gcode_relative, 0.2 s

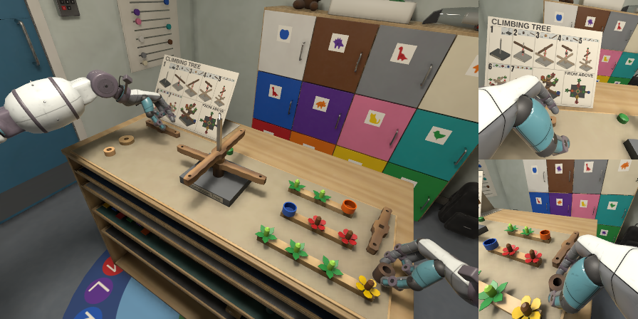R 727 -460 45, -3 53 -85, 100 4 -1, 18, tips 22 30 153, 23 83 154, 9 54 86. L 916 371 105, 11 -60 -79, -98 -21 2, 32, tips 21 -22 153, 22 -95 155, 9 -54 92. Base. Camera 277 -255 572, 73 34 -59, 46 -88 7

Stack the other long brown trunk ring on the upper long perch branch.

T1 G91 G1 X0.0 Y0.0 Z0.0 A0.0 B0.0 C0.0 S4.0
T1 M100 (middle) 0.1 0.1 -3.5
T2 G91 G1 X20.2 Y40.6 Z-9.9 A1.8 B0.1 C-5.2 S32.2
